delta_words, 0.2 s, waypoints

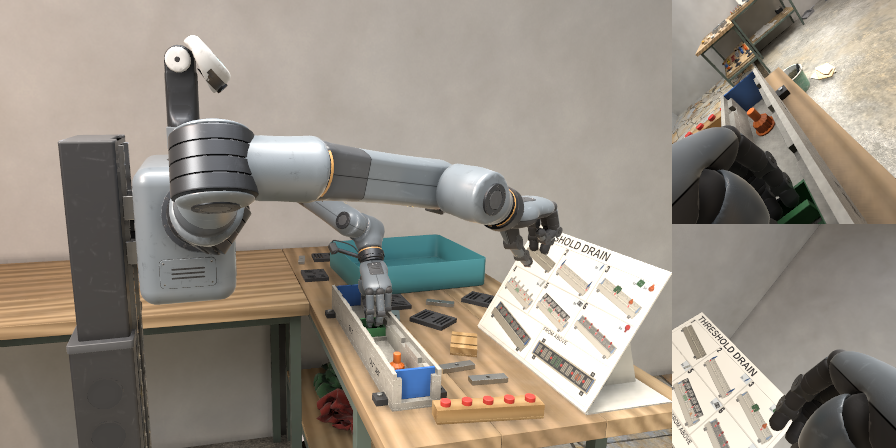R 320 237 879, 38 87 32, 67 -50 55, 19, tips 17 29 124, 25 65 125, 6 64 124, -13 40 67. L 84 505 1255, 0 100 -2, -21 2 98, 18, tips 17 -30 124, 25 -64 125, 6 -63 124, -13 -41 66. Base. Camera 565, 0 21 98, 100 0 0

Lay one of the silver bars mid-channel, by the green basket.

R right 0 open 1t500500500i500499500m500499500r500500500 L up 23 away 1 ccw 1 open 1t500500500i500500500m500500500r500500500 B500500500
